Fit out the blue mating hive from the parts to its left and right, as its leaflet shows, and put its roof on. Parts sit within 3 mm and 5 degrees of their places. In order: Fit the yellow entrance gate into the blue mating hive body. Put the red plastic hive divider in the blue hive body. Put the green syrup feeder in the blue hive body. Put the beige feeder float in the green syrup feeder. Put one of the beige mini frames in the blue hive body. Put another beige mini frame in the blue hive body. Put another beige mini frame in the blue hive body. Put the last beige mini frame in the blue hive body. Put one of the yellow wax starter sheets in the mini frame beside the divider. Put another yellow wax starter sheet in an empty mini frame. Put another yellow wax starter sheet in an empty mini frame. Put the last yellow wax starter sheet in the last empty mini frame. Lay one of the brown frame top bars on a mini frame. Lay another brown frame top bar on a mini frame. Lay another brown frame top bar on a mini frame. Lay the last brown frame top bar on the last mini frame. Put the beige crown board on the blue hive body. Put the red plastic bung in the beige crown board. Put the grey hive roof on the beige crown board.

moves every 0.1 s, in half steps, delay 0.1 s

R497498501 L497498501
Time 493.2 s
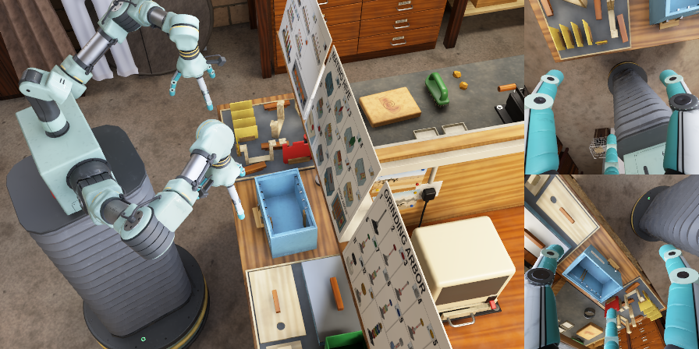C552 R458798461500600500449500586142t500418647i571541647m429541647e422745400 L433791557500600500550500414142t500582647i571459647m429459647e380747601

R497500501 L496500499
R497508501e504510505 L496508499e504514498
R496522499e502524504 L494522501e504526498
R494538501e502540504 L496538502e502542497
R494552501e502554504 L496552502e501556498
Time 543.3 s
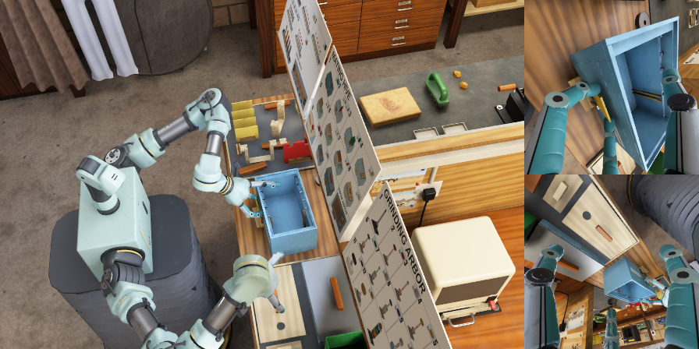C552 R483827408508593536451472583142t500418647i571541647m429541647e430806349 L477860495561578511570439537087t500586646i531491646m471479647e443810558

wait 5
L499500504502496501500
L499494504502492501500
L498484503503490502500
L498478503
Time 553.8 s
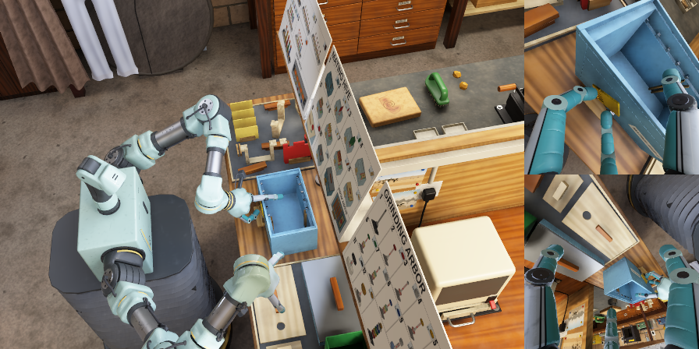C552 R483827408508593536451472583142t500418647i571541647m429541647e430806349 L477864494559573534579439496078t500586646i528484646m486482643e443799541

hold
hold
Lt500509495i510495500m487502504
Lt500519488m481499504
L497498501t500517489
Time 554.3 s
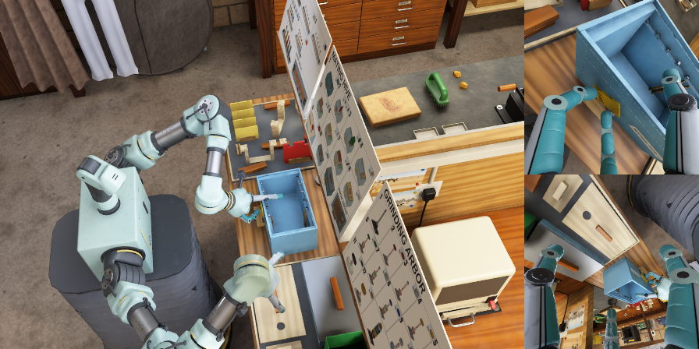C552 R483827408508593536451472583142t500418647i571541647m429541647e430806349 L477864494559573535579439496080t500587645i529483646m484482643e443799541

Lm486495501
hold
hold
hold
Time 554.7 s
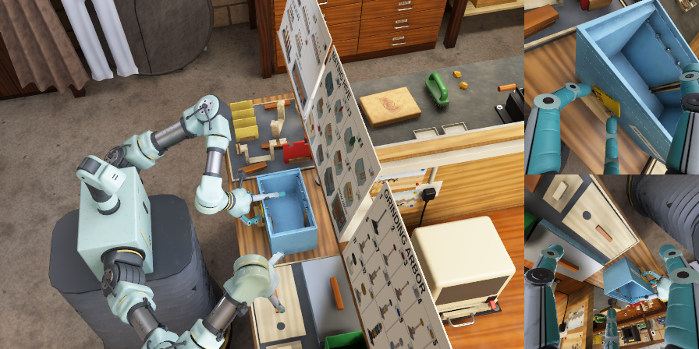C552 R483827408508593536451472583142t500418647i571541647m429541647e430806349 L477864494559573535579439496109t500604634i537479646m465480647e443799541

hold
Lt500499501
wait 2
L501496503499506502500
L503496502496512502500
L505496503493516503500
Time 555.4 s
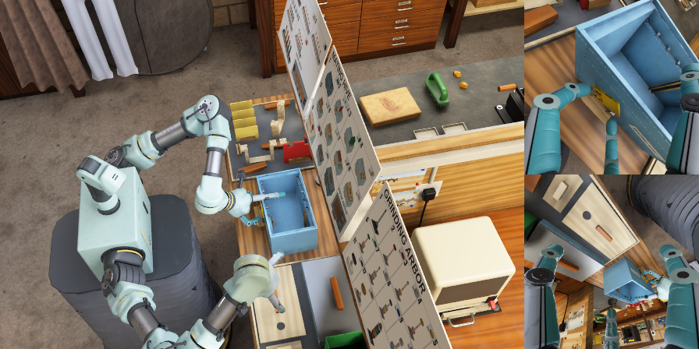C552 R483827408508593536451472583142t500418647i571541647m429541647e430806349 L477864494559573534579439495110t500603635i537479646m463479647e443799541

L508498503493516503500
L506500502492512502500
L503502499493508500500
L498502499491504499500
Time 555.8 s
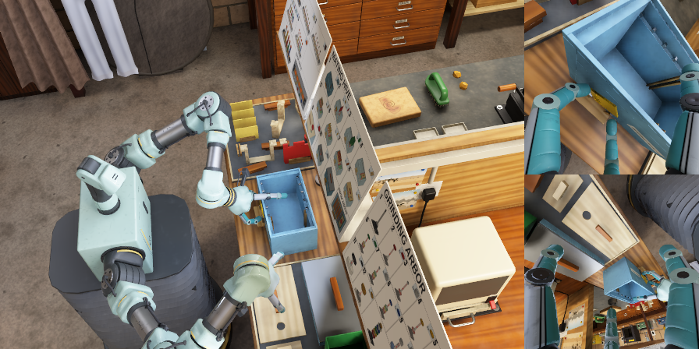C552 R483827408508593536451472583142t500418647i571541647m429541647e430806349 L478864494560575527579440491110t500603635i538479646m463479647e443801546

L498502499491502499500
L497500501491500499500
L499500502489498498500
L498500503491496496500
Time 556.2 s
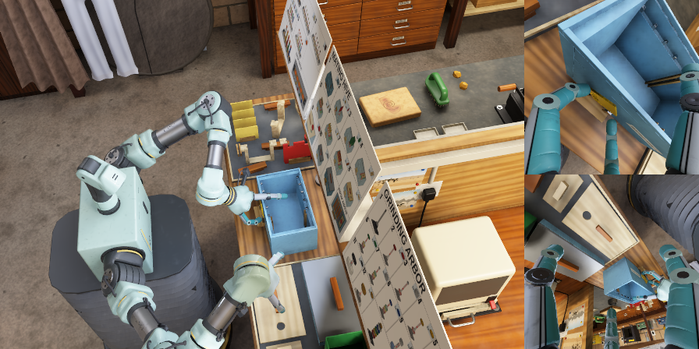C552 R483827408508593536452472583142t500418647i571541647m429541647e430806349 L478865493561576523579439493110t500603635i538479646m463479647e443803548

L498498503491496496500
L498498503491496496500
L498498503489498498500
hold
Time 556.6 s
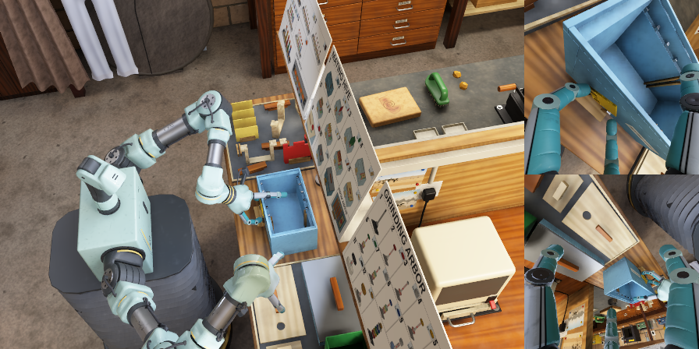C552 R483827408508593536451472583142t500418647i571541647m429541647e430806349 L478865494562576520578438498110t500603635i538479646m463479647e443804550

hold
L499498502498500499500
hold
hold
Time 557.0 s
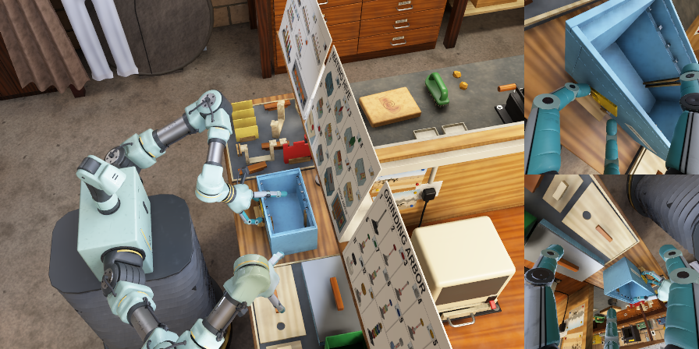C552 R483827408508593536451472583142t500418647i571541647m429541647e430806349 L479865494562577518578437500110t500603635i538479646m463479647e443805552

Li499500500
hold
Li498500501
hold
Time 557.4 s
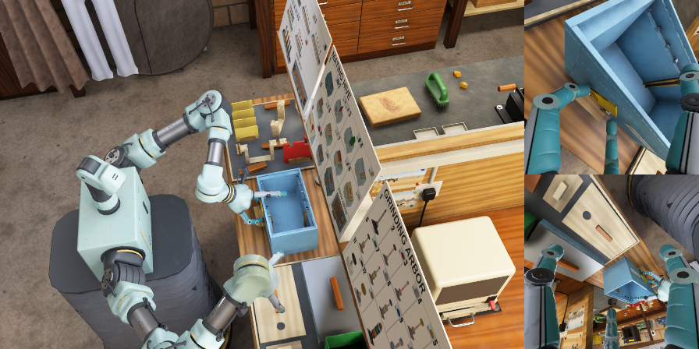C552 R483827408508593536452472583142t500418647i571541647m429541647e430806349 L479865494562576518578437500110t500603635i538478646m463479647e443806552

hold
hold
Li499501499
L497498501500498500500i500501499
L499498502503494499500i500502498
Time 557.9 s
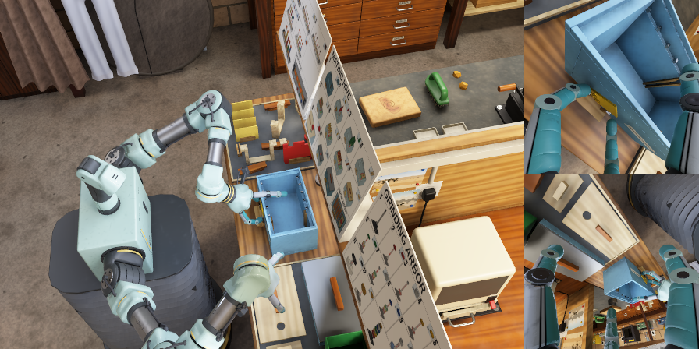C552 R483827408508593536451472583142t500418647i571541647m429541647e430806349 L479865494562576518578437500110t500603635i537478647m463479647e443805552

L500498500507492500500i501502498
L500498500510490499500i501500500
L500498500512490500500
L500498500510490499500
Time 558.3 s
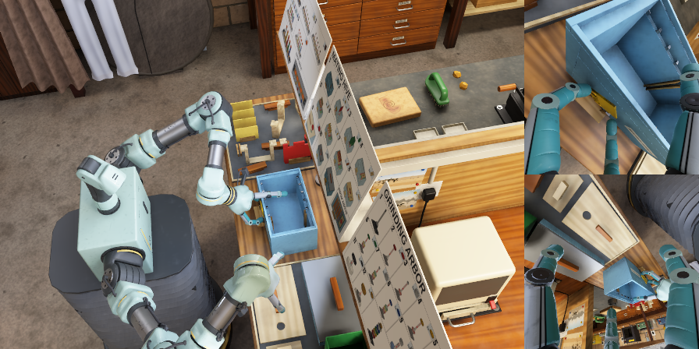C552 R483827408508593536452472583142t500418647i571541647m429541647e430806349 L479865494561576523578437501110t500603635i537480646m463479647e444804549

L500498500507492500500i500499501
L499498504499494497500
L498496503494496498500
L497494505489498498500
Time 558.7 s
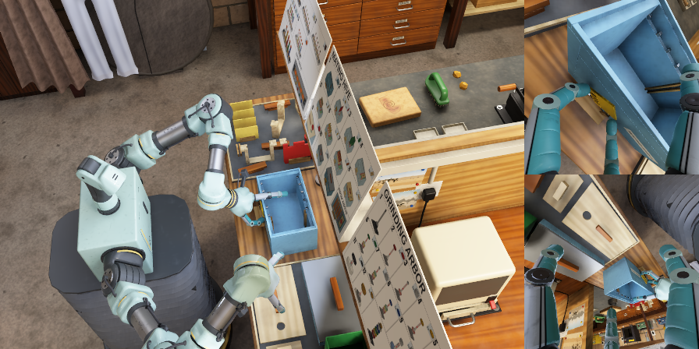C552 R483827408508593536452472583142t500418647i571541647m429541647e430806349 L479865494560575528578437502110t500603635i538478647m463479647e444803545

L497494505489500498500
hold
hold
hold
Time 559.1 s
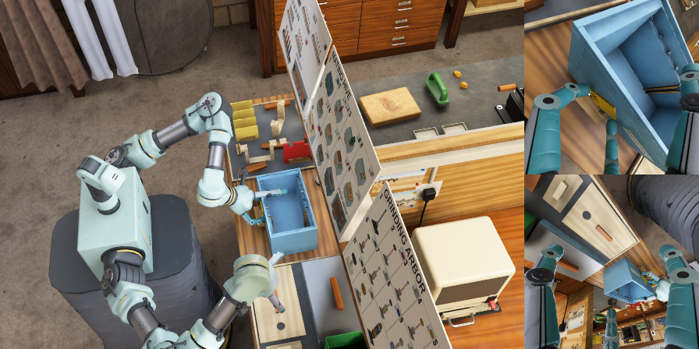C552 R483827408508593536451472583142t500418647i571541647m429541647e430806349 L479865494561575525577436505110t500603635i538478647m463478647e444804548

hold
hold
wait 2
L493498500
L488498500
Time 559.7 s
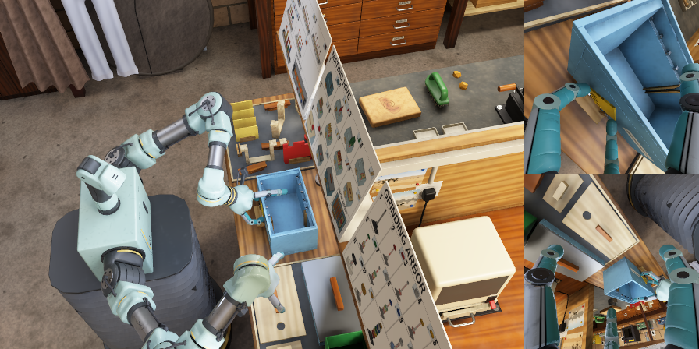C552 R483827408508593536452472583142t500418647i571541647m429541647e430806349 L479865494561575524577436505110t500603635i538478647m463478647e444804548

L486500496511500502500
L485502493519502503500
L490502493521502504500
hold
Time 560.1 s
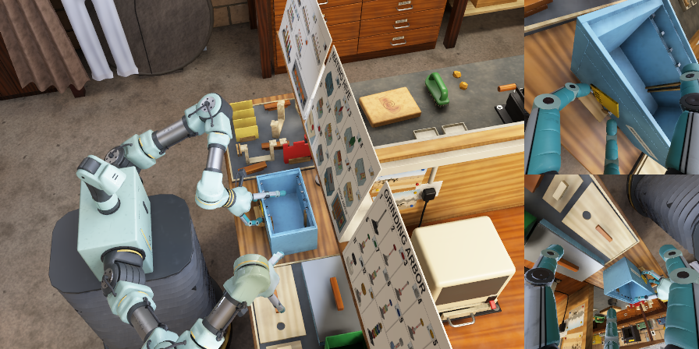C552 R483827408508593536451472583142t500418647i571541647m429541647e430806349 L478865494560575528578437502110t500603635i538478647m463478647e444803546

L496498499
hold
hold
hold
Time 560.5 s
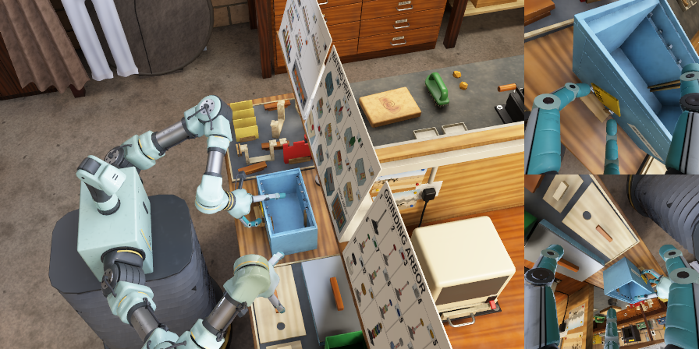C552 R483827408508593536452472583142t500418647i571541647m429541647e430806349 L477865493560574531578438499110t500603635i538478647m463478647e444801542

Li493504500m506504500
hold
hold
hold
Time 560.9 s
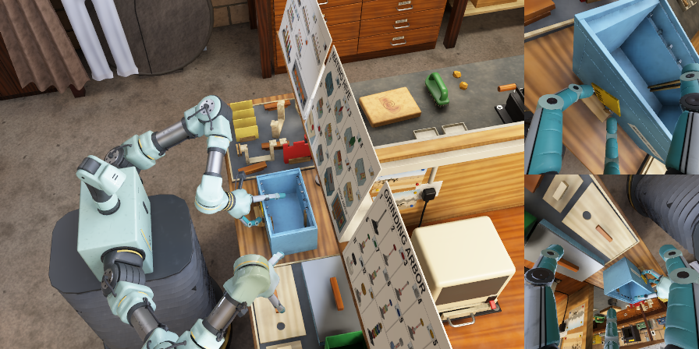C552 R483827408508593536451472583142t500418647i571541647m429541647e430806349 L477866493560574531578438499103t500603635i533481647m467481647e444801542

hold
Lm501500500
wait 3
Lt500501500i503498500m497498500
hold
hold
